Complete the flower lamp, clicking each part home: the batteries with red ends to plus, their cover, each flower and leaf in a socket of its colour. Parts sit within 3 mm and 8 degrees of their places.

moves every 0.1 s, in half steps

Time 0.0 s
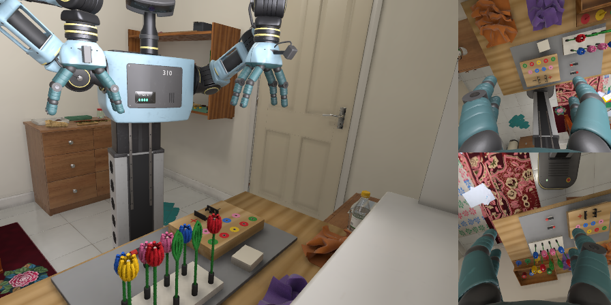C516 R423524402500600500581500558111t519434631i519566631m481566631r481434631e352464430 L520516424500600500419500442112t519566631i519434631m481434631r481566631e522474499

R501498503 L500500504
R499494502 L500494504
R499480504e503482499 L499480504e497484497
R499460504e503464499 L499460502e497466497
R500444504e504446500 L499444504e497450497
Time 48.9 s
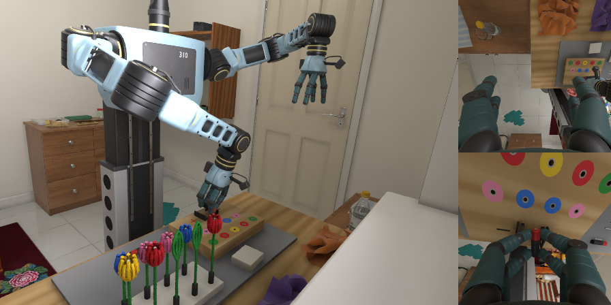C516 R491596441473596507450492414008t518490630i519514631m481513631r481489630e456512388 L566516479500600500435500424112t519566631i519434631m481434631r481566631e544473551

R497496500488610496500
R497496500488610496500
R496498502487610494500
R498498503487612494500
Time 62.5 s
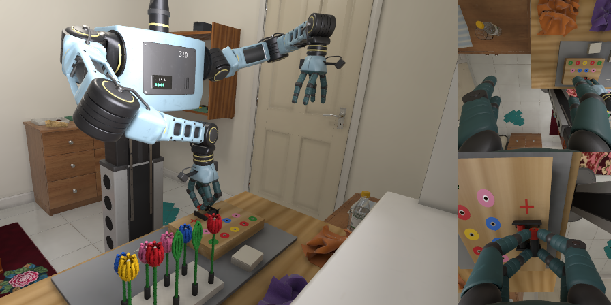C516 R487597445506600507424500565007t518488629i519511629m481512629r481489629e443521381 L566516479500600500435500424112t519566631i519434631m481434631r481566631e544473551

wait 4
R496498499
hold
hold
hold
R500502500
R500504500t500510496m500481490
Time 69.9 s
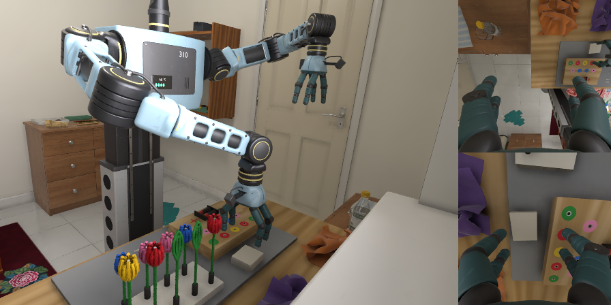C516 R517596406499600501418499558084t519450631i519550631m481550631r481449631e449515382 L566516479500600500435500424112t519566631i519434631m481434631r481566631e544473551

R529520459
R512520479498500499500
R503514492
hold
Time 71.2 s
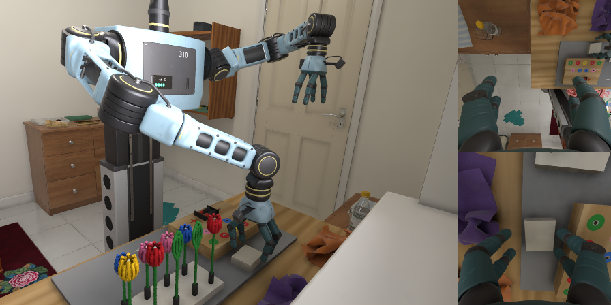C516 R521603401500600500418500558067t519457632i519541632m481539631r481460632e451519386 L566516479500600500435500424112t519566631i519434631m481434631r481566631e544473551

R497544500t500505499i500494499m500494499r500507499
R496534499t500503500i500499500m500500499r500501500
R497520500m500501500r500499500
Rt500511500i500501500m500499501r500505500
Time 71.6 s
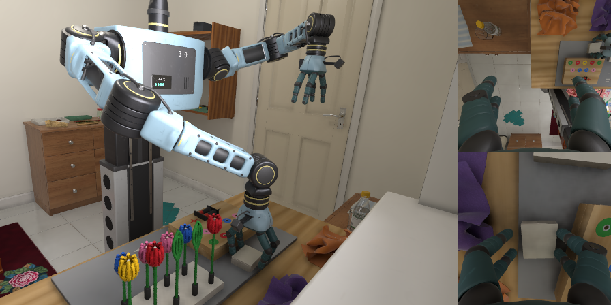C516 R520608402500600500418500557066t519459631i519542631m481541630r481461631e452521388 L565516479500600500435500424112t519566631i519434631m481434631r481566631e544473551

Rm500499501r500505500
R498500499t500501500i500496500m500494501
Rt500507498i500480497m500479497r500517497
Rt500502500i500490500m500490500r500505500
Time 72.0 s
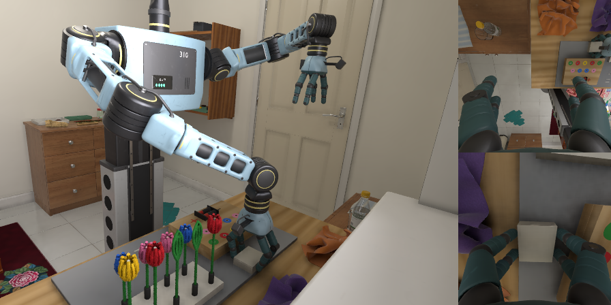C516 R521610401500600500418500558053t519467631i519537631m481535631r481467631e452522388 L566516479500600500435500424112t519566631i519434631m481434631r481566631e544473551

Ri500497500m500497500r500504500
Rt500512498i500484498m500484497r500519496
Rt500521494i500470492m500469491r500533489
Rt500524492i500463488m500463487r500538486
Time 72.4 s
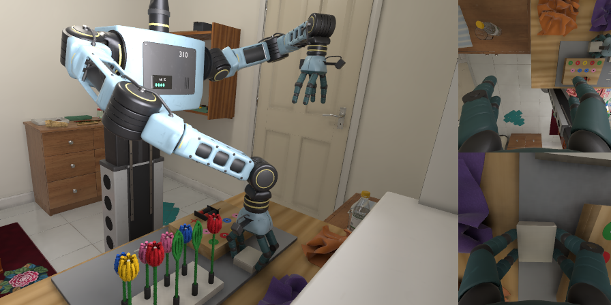C516 R521610401501600500418500558050t519470631i519536631m481535631r481468631e452522388 L566516479500600500435500424112t519566631i519434631m481434631r481566631e544473551

Ri500463488m500462487r500536486
hold
Rr500535487
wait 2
R497484500
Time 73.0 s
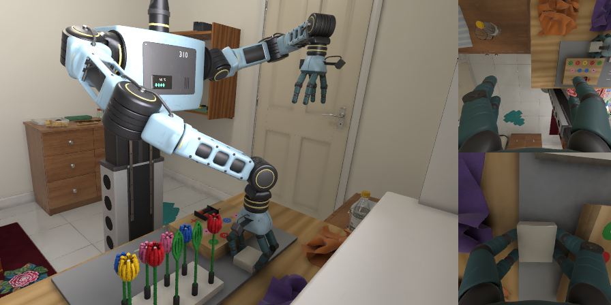C516 R521610401501600500418501558049t519470630i519536631m481535631r481469631e452522388 L566516479500600500435500424112t519566631i519434631m481434631r481566631e544473551

R497468500
R497442500
R494426505
R482430519
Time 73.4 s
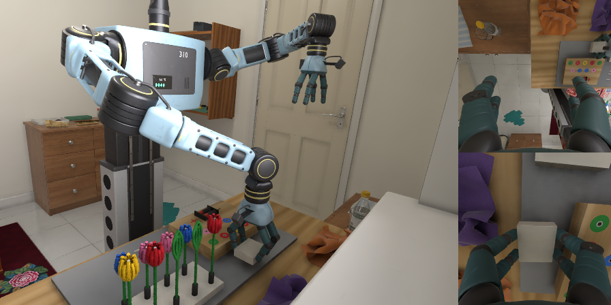C516 R521602402501600500418501558049t519470630i519536631m481535631r481469631e451518385 L566516479500600500435500424112t519566631i519434631m481434631r481566631e544473551

R468446539502500501500
R448466564503502502500
R432480587508506503500
R420488603512508504500e478498482
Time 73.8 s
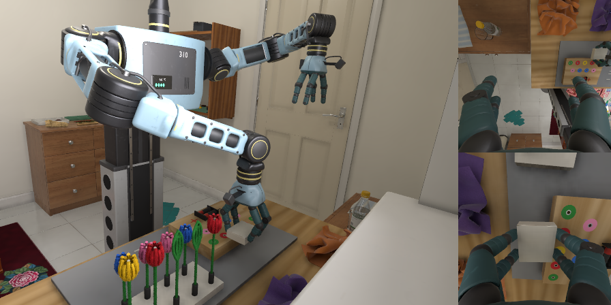C516 R514595410501600501419500559049t519470630i519536631m481535631r481469631e447515381 L566516479500600500435500424112t519566631i519434631m481434631r481566631e544473551

R414492608512508504500e479502485
R412492612514508505500
R412492612513508506500
R420492603511506505500
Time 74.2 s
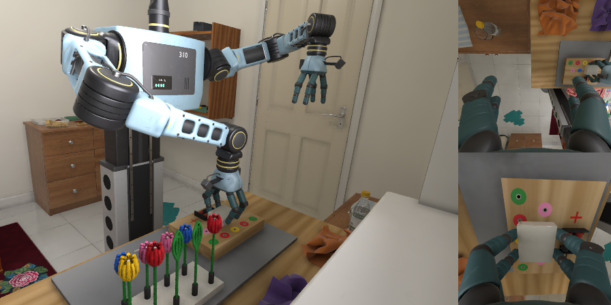C516 R501594428499600507422495562049t519470630i519536631m481535631r481469631e444516379 L566516479500600500435500424112t519566631i519434631m481434631r481566631e544473551

R430494590509506504500
R446496570
R461498548
R476506527
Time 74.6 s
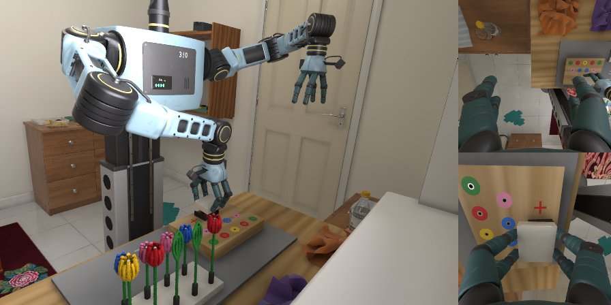C516 R491593441498599511424491564049t519470630i519536631m481535631r481469631e443518379 L566516479500600500435500424112t519566631i519434631m481434631r481566631e544473551

R488512511
R495512504502500501500
R497508500
hold
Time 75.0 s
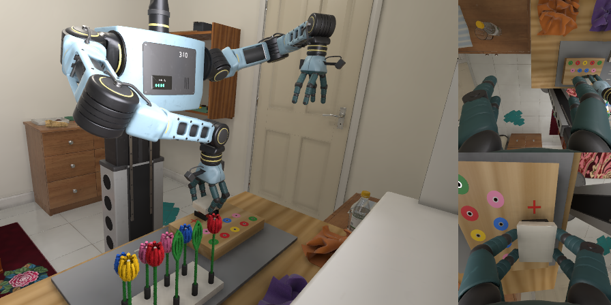C516 R490595442497599512424490564049t519470630i519536631m481535631r481469631e443520380 L566516479500600500435500424112t519566631i519434631m481434631r481566631e544473551

hold
hold
R498502496501496498500
R499506494501492498500
R500508497
